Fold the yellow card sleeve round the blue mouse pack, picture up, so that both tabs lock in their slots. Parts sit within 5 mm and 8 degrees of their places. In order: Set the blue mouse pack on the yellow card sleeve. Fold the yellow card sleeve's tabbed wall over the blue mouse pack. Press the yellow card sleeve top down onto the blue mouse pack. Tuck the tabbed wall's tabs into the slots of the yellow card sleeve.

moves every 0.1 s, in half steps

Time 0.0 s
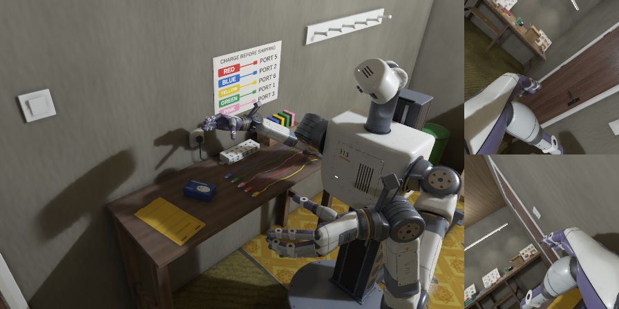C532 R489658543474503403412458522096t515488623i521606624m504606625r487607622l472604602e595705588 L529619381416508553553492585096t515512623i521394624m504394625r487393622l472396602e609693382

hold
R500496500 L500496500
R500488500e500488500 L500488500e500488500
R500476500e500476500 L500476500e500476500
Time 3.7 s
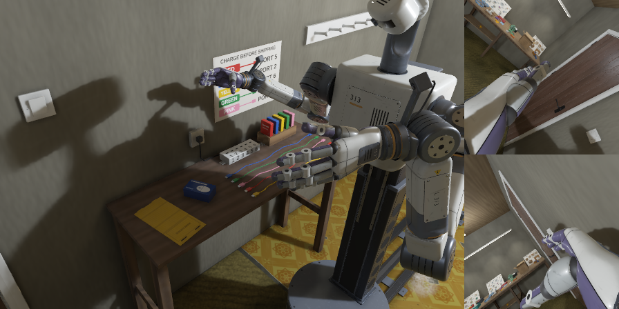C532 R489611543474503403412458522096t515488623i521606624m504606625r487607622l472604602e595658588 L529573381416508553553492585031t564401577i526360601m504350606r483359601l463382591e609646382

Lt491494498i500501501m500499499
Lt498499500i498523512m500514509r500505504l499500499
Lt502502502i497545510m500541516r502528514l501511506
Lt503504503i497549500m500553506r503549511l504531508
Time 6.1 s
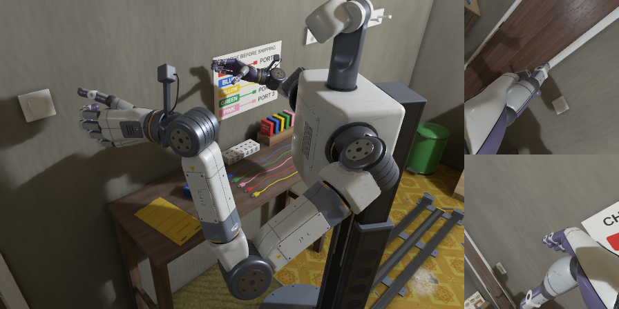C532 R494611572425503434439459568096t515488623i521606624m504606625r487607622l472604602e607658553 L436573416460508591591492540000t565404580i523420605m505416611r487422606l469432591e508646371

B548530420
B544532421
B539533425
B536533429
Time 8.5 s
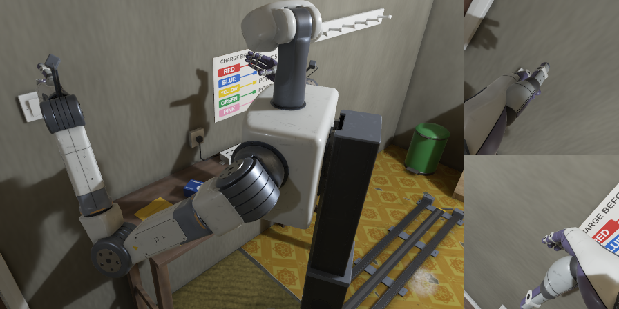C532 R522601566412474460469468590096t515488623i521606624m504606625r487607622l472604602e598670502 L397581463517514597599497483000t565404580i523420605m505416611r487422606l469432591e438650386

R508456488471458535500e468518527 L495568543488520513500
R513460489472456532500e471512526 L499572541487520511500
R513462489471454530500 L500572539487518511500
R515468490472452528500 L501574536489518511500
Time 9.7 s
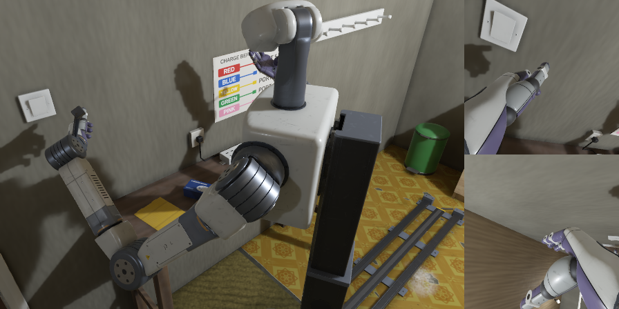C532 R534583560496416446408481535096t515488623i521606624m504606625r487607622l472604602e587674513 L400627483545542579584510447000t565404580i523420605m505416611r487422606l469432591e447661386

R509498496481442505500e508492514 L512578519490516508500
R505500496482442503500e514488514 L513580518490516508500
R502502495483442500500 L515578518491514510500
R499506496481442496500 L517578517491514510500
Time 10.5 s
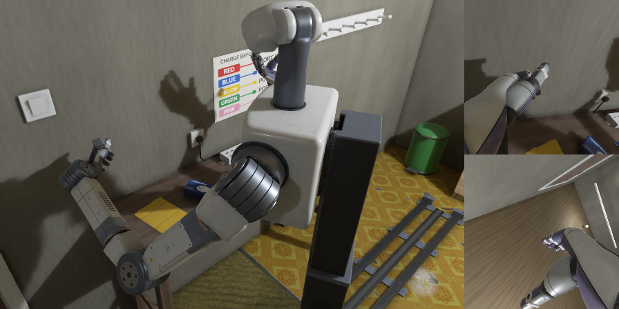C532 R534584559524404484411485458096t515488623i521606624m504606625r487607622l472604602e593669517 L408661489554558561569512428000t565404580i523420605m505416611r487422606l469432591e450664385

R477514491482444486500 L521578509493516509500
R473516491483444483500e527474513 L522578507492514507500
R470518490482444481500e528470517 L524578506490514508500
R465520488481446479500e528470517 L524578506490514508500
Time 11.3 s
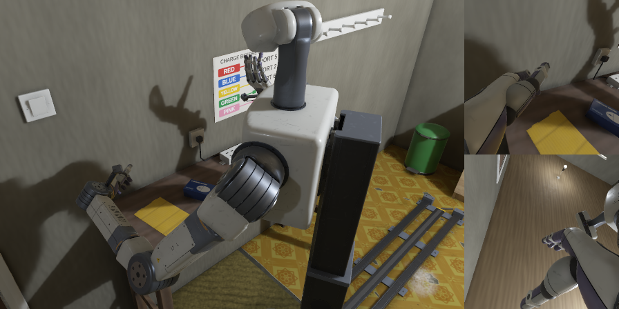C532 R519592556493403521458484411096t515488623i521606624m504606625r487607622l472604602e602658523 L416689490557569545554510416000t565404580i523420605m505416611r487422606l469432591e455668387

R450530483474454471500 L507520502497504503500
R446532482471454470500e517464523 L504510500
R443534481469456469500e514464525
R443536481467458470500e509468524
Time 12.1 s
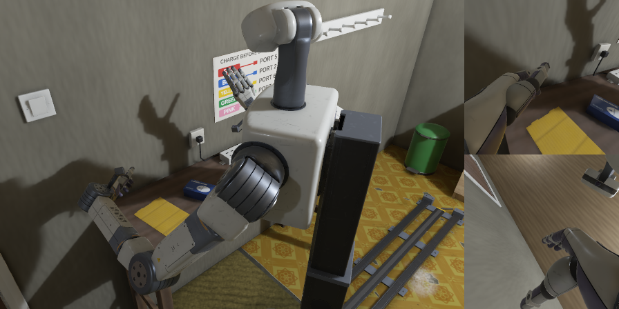C532 R495608550440433543498448415096t515488623i521606624m504606625r487607622l472604602e605647532 L416691490556570544553510416000t565404580i523420605m505416611r487422606l469432591e455669387

R444550483455468472500
R446552482453470473500
R447554484451472474500
R451556484448476477500
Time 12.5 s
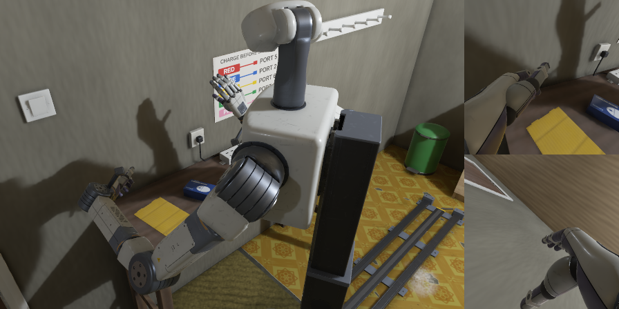C532 R483620546421460546501423437096t515488623i521606624m504606625r487607622l472604602e603647535 L416691490556570544553510416000t565404580i523420605m505416611r487422606l469432591e455669387

R454560486446478478500
R458562484445482480500e486526491
R459564483443484481500
R464566484442488484500
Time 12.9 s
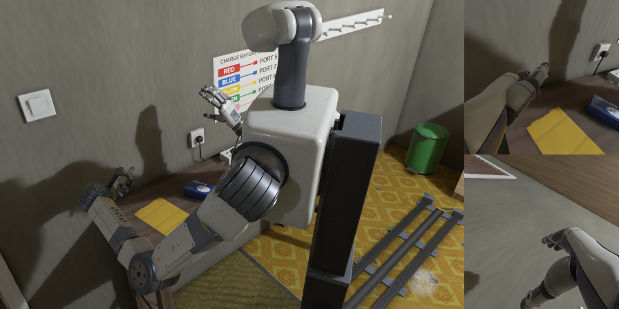C532 R474634543412490546496405470096t515488623i521606624m504606625r487607622l472604602e600653533 L416691490556570544553510416000t565404580i523420605m505416611r487422606l469432591e455669387

R466568485442490484500
R471570485441494486500
R475570486440496489500
R479570484441500491500e488550430
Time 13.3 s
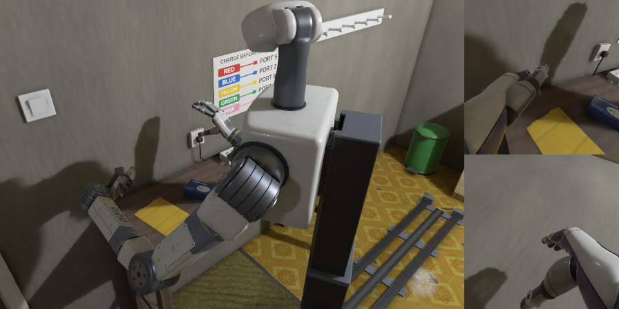C532 R468649540410516541488401511096t515488623i521606624m504606625r487607622l472604602e597663522 L416691490556570544553510416000t565404580i523420605m505416611r487422606l469432591e455669387

R484574485440502493500
R489576483440506495500
R494576483438510496500
R499576481439514498500
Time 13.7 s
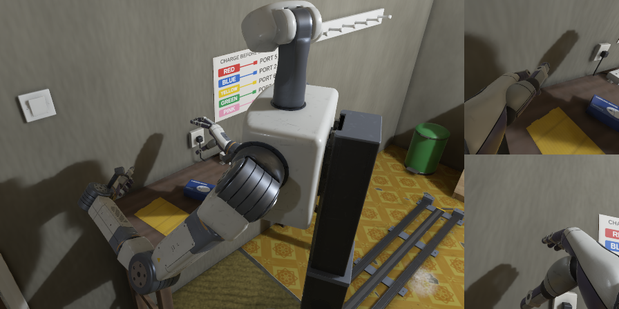C532 R466664537413535534487415551096t515488623i521606624m504606625r487607622l472604602e594672505 L416691490556570544553510416000t565404580i523420605m505416611r487422606l469432591e455669387

R503576480442516499500
R509576477444520500500e487516432
R513576478445524502500e489508459
R518576474446528504500e491504486
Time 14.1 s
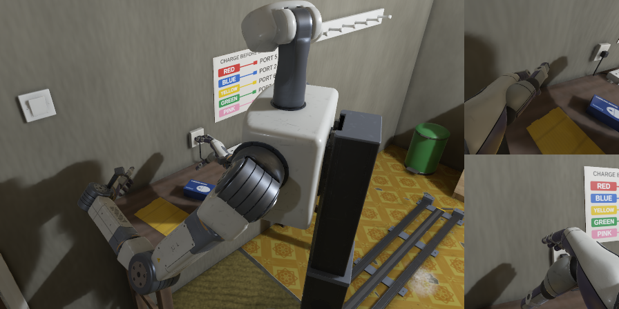C532 R468680532417546531497442581096t515488623i521606624m504606625r487607622l472604602e592676490 L416691490556570544553510416000t565404580i523420605m505416611r487422606l469432591e455669387

R523574472448530503500e491506488
R529572470450532504500e489508489
R530570467451534506500e489508494
R532562466457536506500e486506503
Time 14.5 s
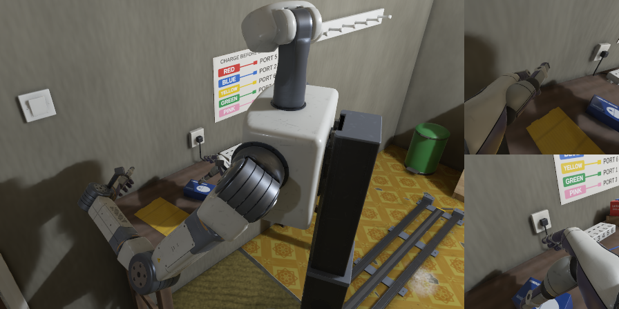C532 R474695526422554531519473594096t515488623i521606624m504606625r487607622l472604602e590677489 L416691490556570544553510416000t565404580i523420605m505416611r487422606l469432591e455669387

R530552471467532504500e487506505
R524536480477522502500e491504504
R515522488485514501500e494504502
R507510495e496502501
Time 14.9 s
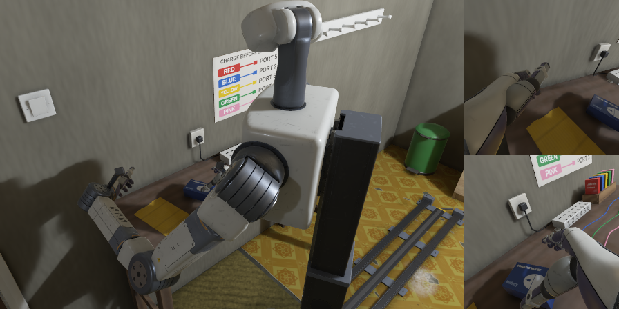C532 R479702522426557534534487593096t515488623i521606624m504606625r487607622l472604602e588678489 L416691490556570544553510416000t565404580i523420605m505416611r487422606l469432591e455669387

Re496502501
R500500500
R500498500500500500500
hold
hold
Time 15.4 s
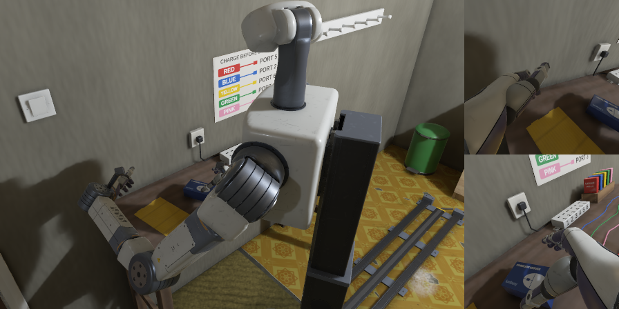C532 R479702522426557534534488593096t515488623i521606624m504606625r487607622l472604602e588678489 L416691490556570544553510416000t565404580i523420605m505416611r487422606l469432591e455669387

R494506502499500498500t500505501i500495501m500494500r500494500l500496502
R485516506499502496500t500512501i500488501m500488500r500488500l500491505
R474530510497502493500t500506502i500495501m500496500r500492500l500495503e463516527
R466540511496502491500t500519502i500491501m500494500r500495500l500496502e452518538
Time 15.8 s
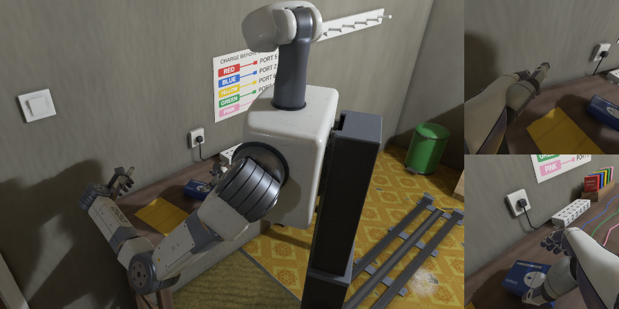C532 R476705523428560535534488593085t515497625i521596626m504598625r488597622l472598606e584680490 L417691490556570544553510416000t565404580i523420605m505416611r487422606l469432591e455669387

R466548513497502493500t500506500i500497500m500498500r500498500
R474550510498500494500t501520500i500489501m500493500
R483540506t500493498i500502499m500498500
R491530504
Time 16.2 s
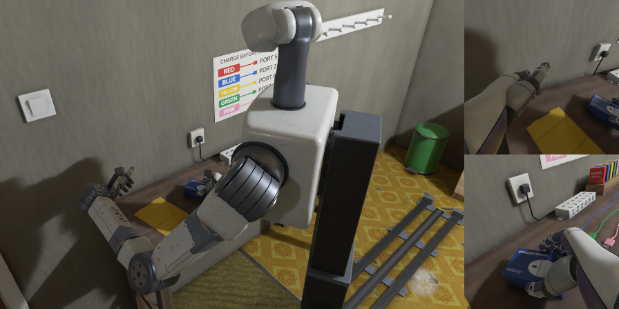C532 R471714525430563534534487593066t516510626i521589626m504593625r488595622l472595607e577682494 L416691490556570544553510416000t565404580i523420605m505416611r487422606l469432591e455669387

Rt499488498m500501500
R498506501
Rt500499500
R500500500
hold
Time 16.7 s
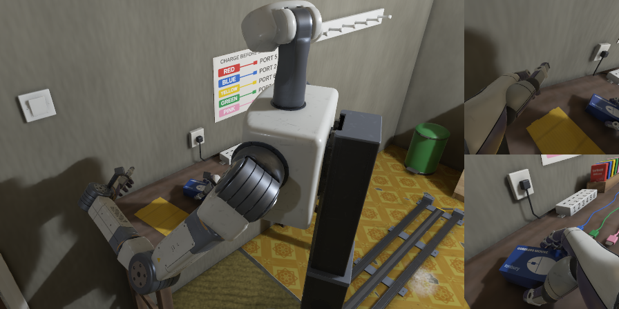C532 R470716525430563534534488593080t515499624i521594625m504594625r488595622l472595607e577683494 L416691490556570544553510416000t565404580i523420605m505416611r487422606l469432591e455669387

Rt500513500i500488500m500488500r500488500l500488502
hold
Rt500511500i500501500m500488500r500488500l500493501
Rt500502500i500499500m500501500r500497500
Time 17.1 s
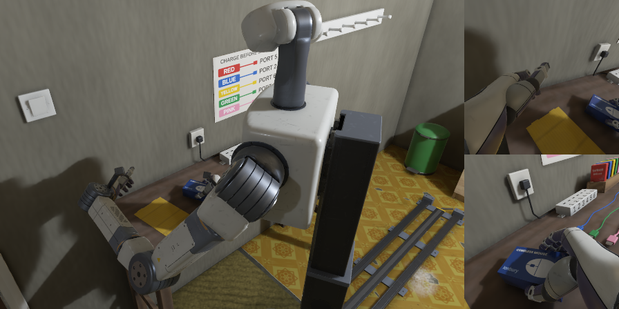C532 R470716525430563534534488593065t515506624i521587625m504585626r488584622l472584609e577683494 L416691490556570544553510416000t565404580i523420605m505416611r487422606l469432591e455669387

Rt500508500i500495500m500501499
Rt500514500i500491500m500499499r500499500
Rt501515499m500497499
Rt501516499i500492500m500495500l500498500
Ri500491500
Rt500514499
R500498500
hold
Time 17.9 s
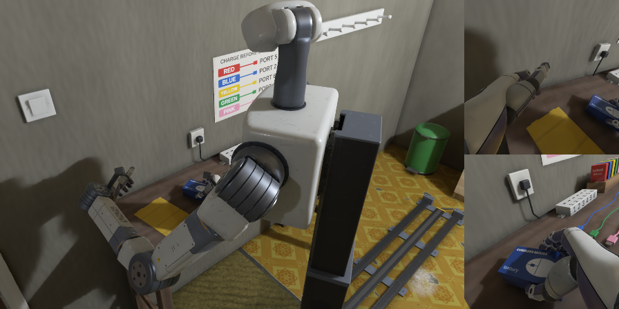C532 R470716525430563534534488593063t515508624i521587625m504585625r487584622l472583609e577683494 L416691490556570544553510416000t565404580i523420605m505416611r487422606l469432591e455669387

R500492500
R500484500
R500470494500496500500
R498460484500486500500
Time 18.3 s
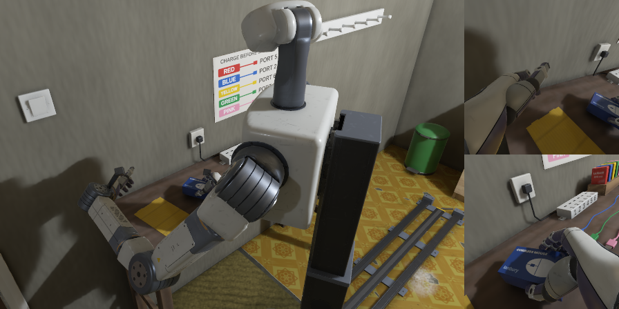C532 R470712524430563533532488594063t515508624i521587625m504585625r487584622l472583609e577682494 L416691490556570544553510416000t565404580i523420605m505416611r487422606l469432591e455669387

R494464472500476500500
R493478464500466500500
R491492459500462500500
R490498457500460500500
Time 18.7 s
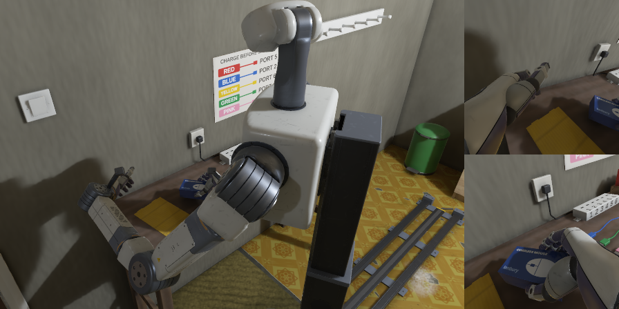C532 R468708516424563516510488599063t515508624i521587625m504585625r487584622l472583609e582680500 L416691490556570544553510416000t565404580i523420605m505416611r487422606l469432591e455669387

R490498457501460502500
R492500456500460500500
R490500457500462500500
R490498457500462500500
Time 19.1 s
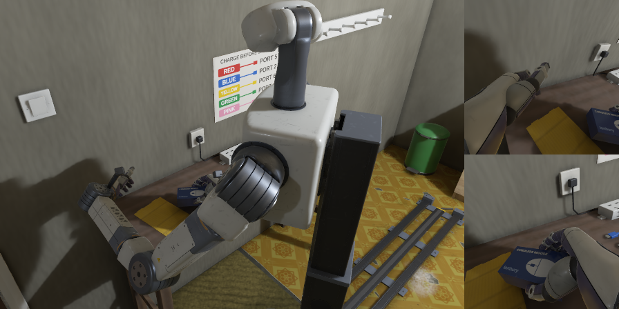C532 R466708507423563495483487598063t515508624i521587625m504585625r487584622l472583609e586676509 L416691490556570544553510416000t565404580i523420605m505416611r487422606l469432591e455669387

R488498457498460501500
R490498457498460501500
R490498457500460500500
R488498457500462500500
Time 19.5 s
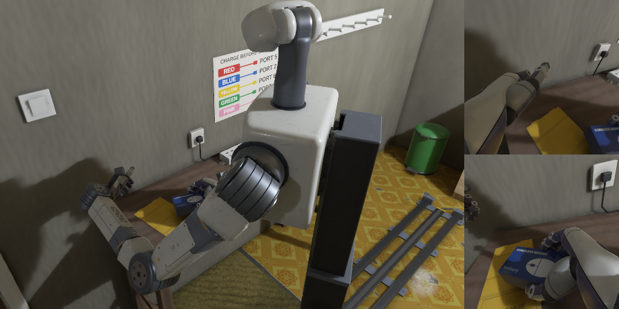C532 R464708497427563474458488590063t515508624i521587625m504585625r487584622l472583609e586672519 L416691490556570544553510416000t565404580i523420605m505416611r487422606l469432591e455669387

R488498457500460500500
R488500457500462500500
R488500457500462500500
R487498456500460500500
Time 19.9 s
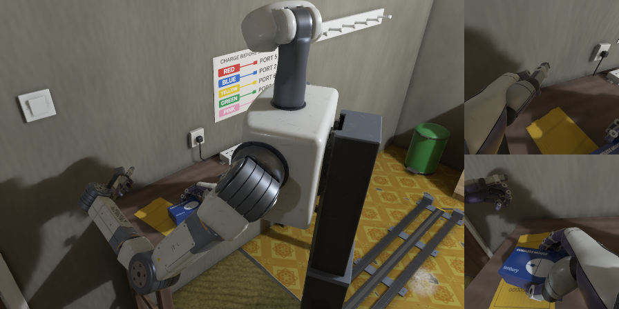C532 R462708489435563458438487578063t515508624i521587625m504585625r487584622l472583609e581669528 L416691490556570544553510416000t565404580i523420605m505416611r487422606l469432591e455669387

R488502457500460500500
R487510460500464500500
R490518469500472500500
R494524483
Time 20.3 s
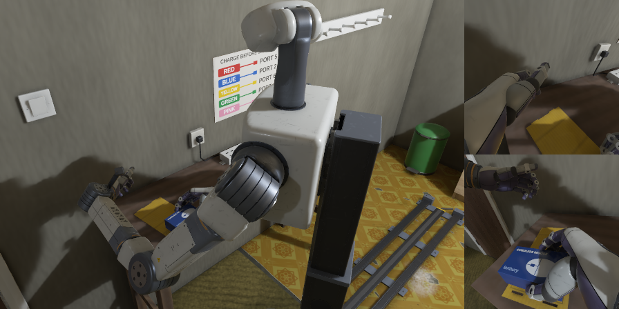C532 R460710480448563443420487559063t515508624i521587625m504585625r487584622l472583609e574667536 L416691490556570544553510416000t565404580i523420605m505416611r487422606l469432591e455669387

R499522496
R502512499
hold
hold
hold
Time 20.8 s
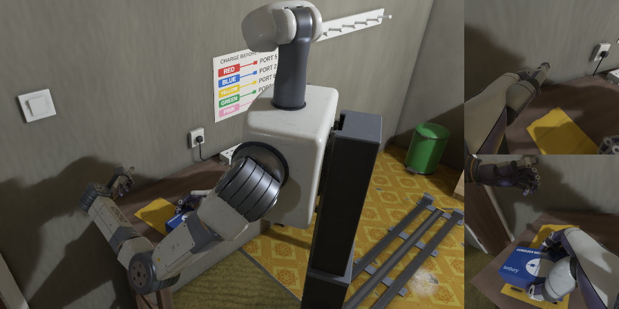C532 R460712480448563443420487559063t515508624i521587625m504585625r487584622l472583609e574668535 L416691490556570544553510416000t565404580i523420605m505416611r487422606l469432591e455669387

R498506501
R498512501
R496516501
R498516501
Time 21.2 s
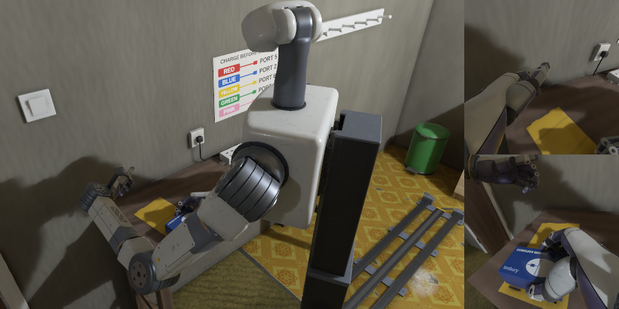C532 R460715480448563443420487559063t515508624i521587625m504585625r487584622l472583609e574669534 L416691490556570544553510416000t565404580i523420605m505416611r487422606l469432591e455669387

R498510501
hold
hold
Rt500511500i499494500m500497500 L501502502
Rt500504500i500498500m500499500r500499500 L503506507499502503500
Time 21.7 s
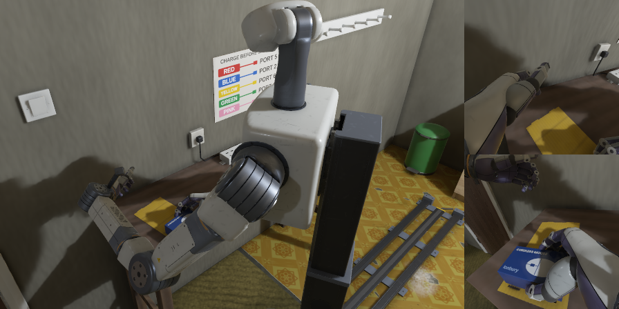C532 R460716480448563443420487559063t515508624i521587625m504585625r487584622l472583609e574669534 L416691490556570544553510416000t565404580i523420605m505416611r487422606l469432591e455669387

Rt500499500i500501500m500501500r500501500l500501500 L507514512497502508500
R500500500t500497500i500503500m500503500r500504500l500503500 L511518517494502513500
Rt500495500i500505500m500505500r500506500l500506500 L516526524491502516500
R500496500t499484499i500515500m500516500r500517500l500517495 L518530531488502520500
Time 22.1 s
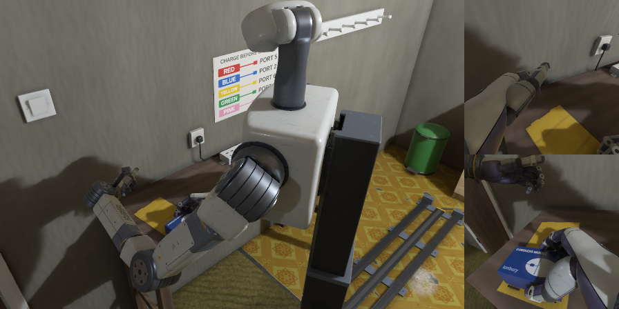C532 R460716480448563443420487559070t515504624i521590625m504588626r487587622l472587609e574669534 L418695493552576540551510415000t565404580i523420605m505416611r487422606l469432591e456669389

R500488500t500484499i500512500m500516500r500514500l500516494 L519534533486502520500
R500478500t500490499i500507499r500511499l500511495 L522536534487504522500
R501462502498502501500i500502499r500506499 L522536534487504522500
R502452506498506501500 L524538536487504522500
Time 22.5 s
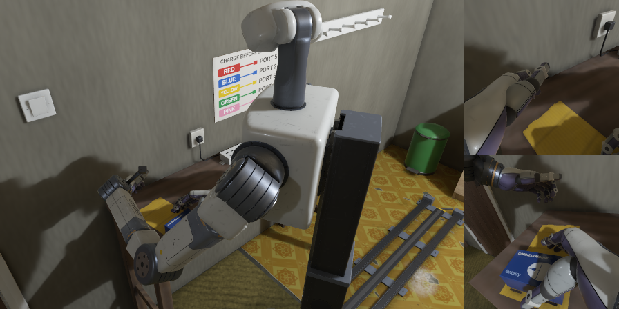C532 R460713480448563443420487559096t515489623i521602626m504604626r487602622l472602603e573668536 L421701499542585533548510413000t565404580i523420605m505416611r487422606l469432591e457669394

R506462515496516501500r500502500 L522538536487502522500
R510478526494526502500 L522538534487502522500
R513492534492534501500e545514455 L520536531488502524500
R514498535492534501500 L517536528490502523500
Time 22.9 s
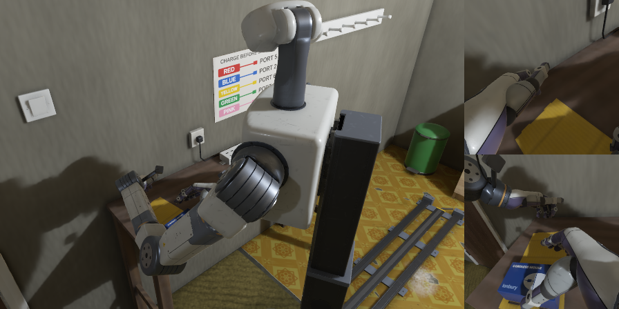C532 R461706485438561450431489572096t515489623i521600626m504604626r487606621l472603603e578668533 L426710506527593523544509411000t565404580i523420605m505416611r487422606l469432591e459669400

R513502534493534503500 L512536521490502523500
R512502536493536503500 L506536517490502523500
R512502536494536502500 L502534512489500521500
R512502532494532502500 L499534509489500521500
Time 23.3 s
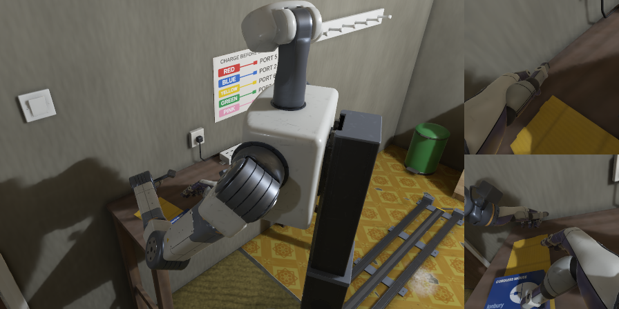C532 R463706492428558461448492585096t515489623i521600626m504604626r487605621l472603603e585670523 L427716509514598516542509410000t565404580i523420605m505416611r487422606l469432591e461670404

R509502524494526502500 L498526507492500518500
R505504518496518501500 L499522503494500513500
R501514508 L498516501497500508500e498498501
R501524502 L498514501e491494499
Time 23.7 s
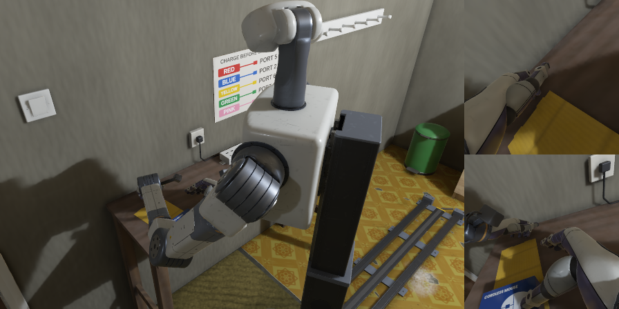C532 R464706497422556471462495592096t515489623i521600626m504604626r487605621l472603603e587672517 L426722510504599511541508409000t565404580i523420605m505416611r487422606l469432591e462670406

R503528501 L498514501e489492498
R506528504 L502516499e493494498
R507528506 L500512500e496496500
R509530507 L498510501
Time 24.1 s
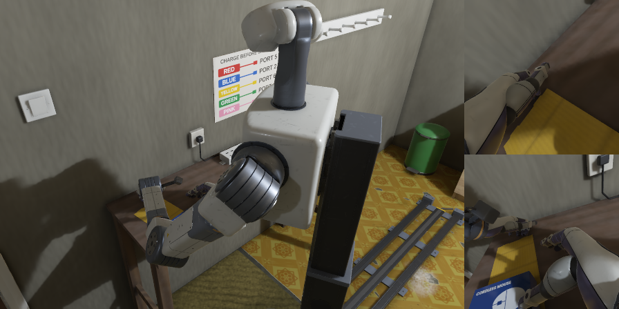C532 R465712498422555471462495592096t521488623i521600626m504604626r487605621l472603603e588672516 L426725510503599511541509409000t565404580i523420605m505416611r487422606l469432591e461669406

R506524504t493501500
hold
Rt487502501
Rt486503501
Rt484503501
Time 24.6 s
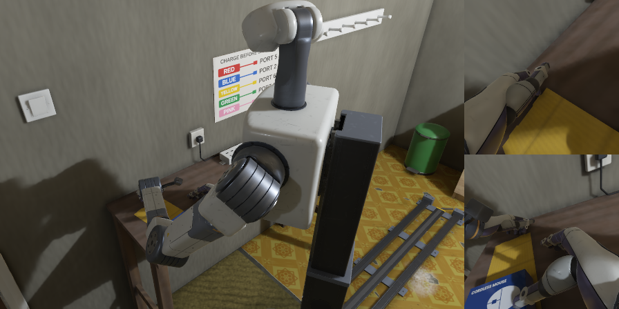C532 R466714498422555470462496593096t527487623i521600626m504604626r487605621l472603603e588672516 L426725510503599511541509409000t565404580i523420605m505416611r487422606l469432591e461668406

Rt482503501 L503502497
Rt481504501 L508502493m500500501
R500510500506500498500t479504500 L511502489
Rt475505500 L510502492m501500501
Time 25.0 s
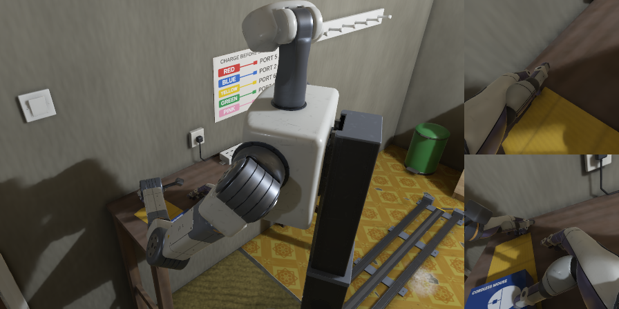C532 R466714498422555470462497593096t526488623i521600626m504604626r487605621l472603603e588672516 L427725509503599511541509409000t565404580i523420605m505415611r487422606l469432591e461669404

L505498496502500495500
Rt473506499 L503492497504502488500m501502500
Rt473507499 L501486497507506480500m501504500
Rt471507499 L499482498512506470500m501505499
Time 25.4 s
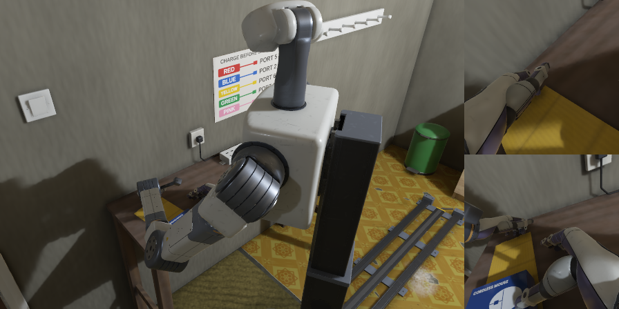C532 R465713498422555470462498593096t524487623i521600626m504604626r487605621l472603603e588672517 L428724508509599514541509409000t565404580i523420605m505412612r487422606l469432591e460669402

Rt471508499 L497482497514504465500m501506498
Rt471508498 L499480496515502462500m501507498
Rt470509498 L499480496515502462500
Rt469509498 L500482496515502462500m500508498
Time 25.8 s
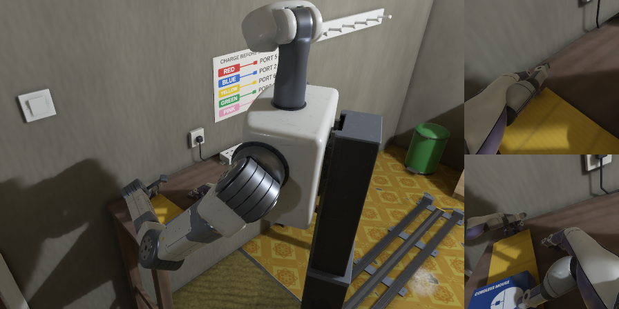C532 R465713498422555469463498593096t521487623i521600626m504604626r487605621l472603603e588672517 L428719508533592523541508409000t565404580i523420605m505412612r487422606l469432591e458667402

L501484497515500462500
L503484497515500462500m500509498
Rt470510498 L505486496515494462500m501509498
L507488495515486466500m501509498
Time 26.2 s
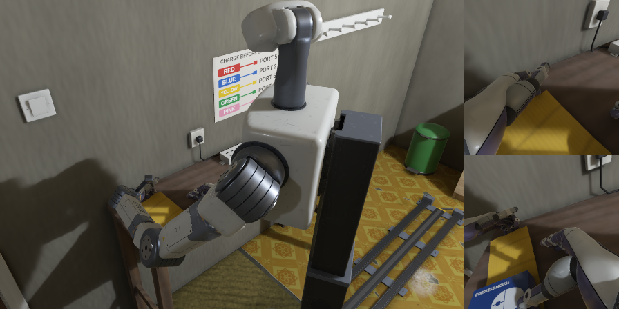C532 R465713498422555469463499593096t521487623i521600626m504604626r487605621l472603603e588672517 L429715508554577533545507411000t565404580i523420605m504414611r487422606l469432591e458667404

Rt471510498 L510490498512476474500m501509498
L513490499508468482500
L515488501505464490500m500509498
Rt471511498 L518488502501462497500
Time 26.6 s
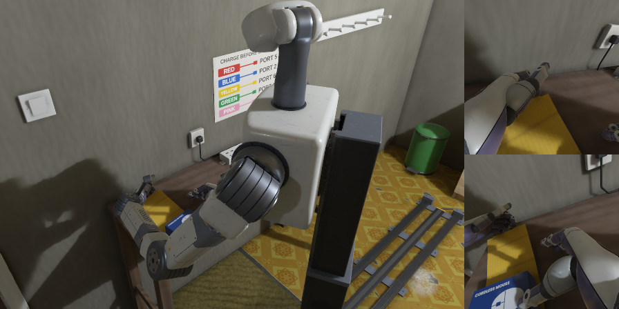C532 R465713498422555469463499593096t520487623i521600626m504604626r487605621l472603603e588672517 L430712508555567549563506422000t565404580i523420605m505415611r487422606l469432591e463673398

L519484505498462501500
R503518503t471512498 L519480505496462501500
L519470504495466504500m500508499
L516458498493474505500
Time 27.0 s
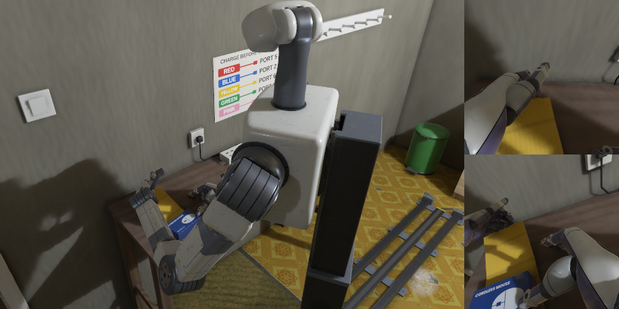C532 R465712498422554469462499593096t520488623i521600626m504604626r487605621l472603603e588672517 L433707509540569560580506440000t565404580i523420605m505417610r487422606l468431591e472678393

Rt471512498 L511462496495482504500
L506478498496490501500l500501500
Lm500502500
Rt471512498 Lm500500501
